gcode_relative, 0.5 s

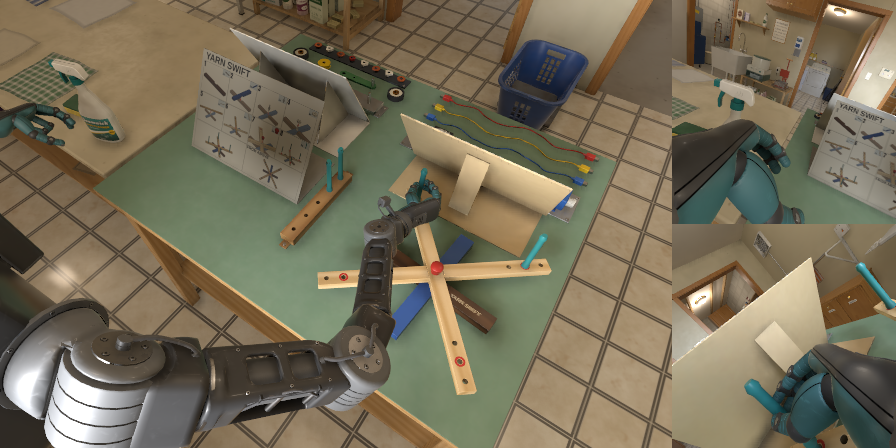R 766 -368 937, 88 40 -25, 42 -91 1, 8, tips 15 35 124, 24 59 125, 6 58 125, -10 43 56. L 416 461 1031, 38 -67 -64, -87 -49 0, 50, tips 15 -14 124, 24 -80 126, 7 -80 125, -10 -40 66. Base. Camera 61 -511 1751, 50 28 -82, 48 -87 0

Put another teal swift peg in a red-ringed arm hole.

T1 G91 G1 X0.1 Y-0.2 Z18.2 A0.0 B0.0 C0.0 S0.0
T1 M100 (thumb) 0.2 -2.0 0.4
T1 M100 (index) -0.1 1.2 0.1
T1 M100 (middle) 0.3 1.1 0.1
